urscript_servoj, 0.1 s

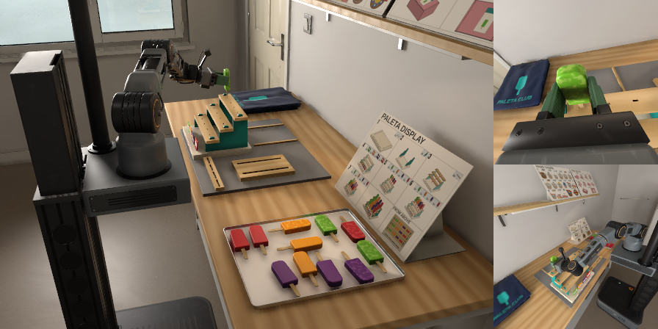R joints -73 67 53 95 -68 116, 422 583 246, 97 0 -25, 0 -100 1, 39. Torso joints 579. Base. Camera 67 -1210 775, 21 87 -45, 97 -25 -1
servoj([-1.2710, 1.1682, 0.9310, 1.6537, -1.1882, 2.0323])
rq_move(149)
set_torso([0.579])
set_base([0.000, 0.000, 0.0000])

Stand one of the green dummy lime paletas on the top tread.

servoj([-1.2711, 1.1783, 0.9247, 1.6528, -1.1878, 2.0365])
rq_move(176)
set_base([0.000, 0.000, 0.0002])
